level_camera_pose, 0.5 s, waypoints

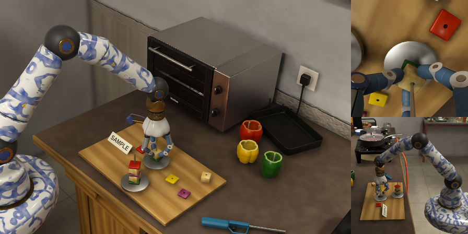R -19 993 1214, 1 100 0, 71 -1 70, 23, tips 0 -17 144, 19 9 145, -19 8 144. Camera 1058, 3 57 82, 100 -5 0
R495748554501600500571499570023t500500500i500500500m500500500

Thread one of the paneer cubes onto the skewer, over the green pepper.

R495752554501600500571499570008t500504498i491495496m509496496
